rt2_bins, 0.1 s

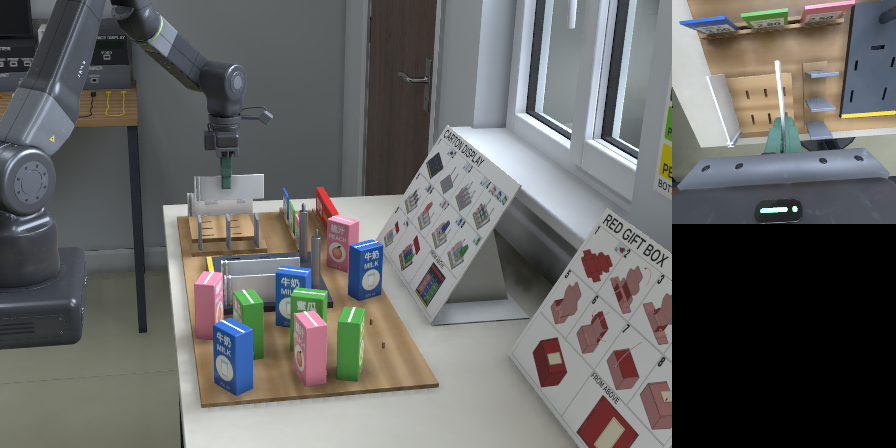R 463 325 940, 0 1 -100, -1 -100 -1, 3. Base. Camera 285 -1617 1575, 20 92 -35, 98 -20 2

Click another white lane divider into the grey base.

0 131 106 129 128 128 128 255 128 128 128
